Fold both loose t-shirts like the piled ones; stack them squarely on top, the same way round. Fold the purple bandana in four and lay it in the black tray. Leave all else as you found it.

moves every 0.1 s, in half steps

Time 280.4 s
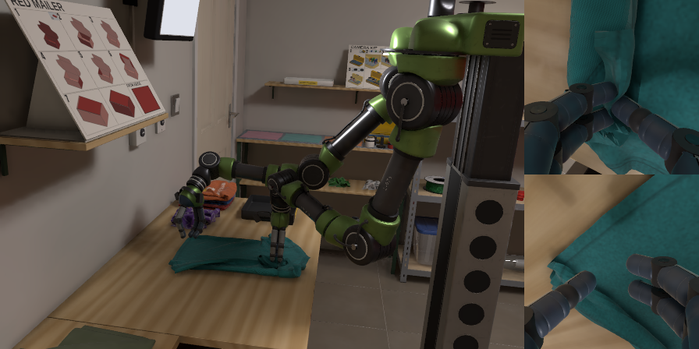C515 R450652610496596472564524573024t500479646i512520647m488520647e549600626 L521660590494593463505537593000t500508645i512495646m488496646e576618528

R516494568522494499500 L502502502490500502500
R516496568522494497500 L502504502488500502500
R514498570522494497500 L502504500486500502500
R512498570522492497500 L502504502486500504500
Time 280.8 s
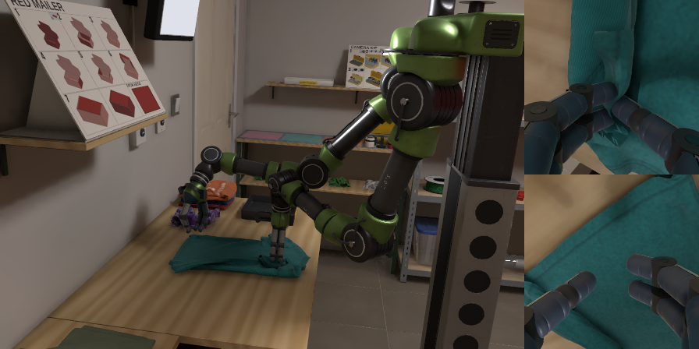C515 R452651623498599485561513578024t500479646i512520647m488520647e550600628 L521661591493590457506543590000t500508645i512495646m488496646e575617530

R514502568520492499500 L502504502484500504500
R512502564518492498500 L502504502484500504500
R512504556516492498500 L502504500486500504500
R509502544514492498500 L502502500488500502500
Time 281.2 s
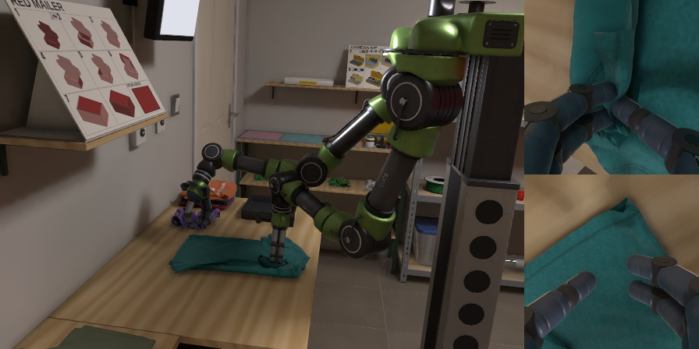C515 R454652634499600495558505581024t500479646i512520647m488520647e549599631 L521661591492586450505551586000t500508645i512495646m488496646e574616533

R507502532 L502502500490500502500
R505500520 L502500500
hold
R502498502502500500500
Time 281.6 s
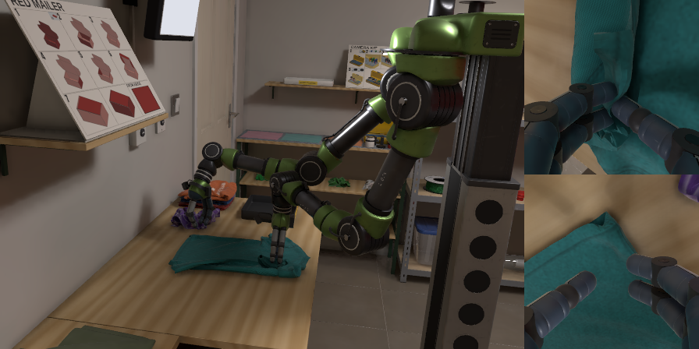C515 R455653638500600499556501583024t500479646i512520647m488520647e549599632 L521662591491584446504555584000t500508645i512495646m488496646e573616535

hold
hold
R502498498
Lt500479488
L502500502504500500500t500487493i500509495m500508495
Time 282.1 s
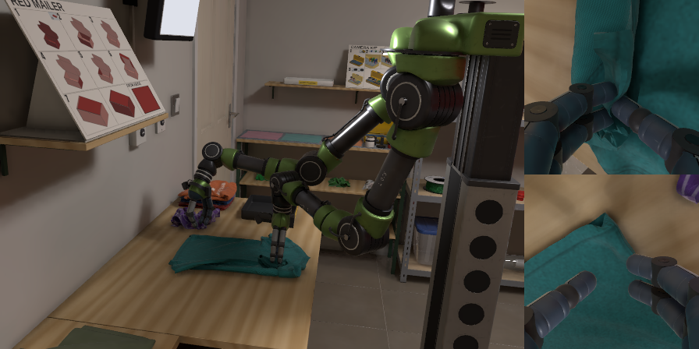C515 R455653638500600499556501583024t500479646i512520647m488520647e549599632 L521662591491584446504555584000t500508645i512495646m488496646e573616535

L502500508508500498500t500502498i500495499m500494499
L502500514516500496500t500513500i500485500m500484500
L501500520522500497500t500515501i500484500m500483500
L501502526528500495500i500487501m500486501
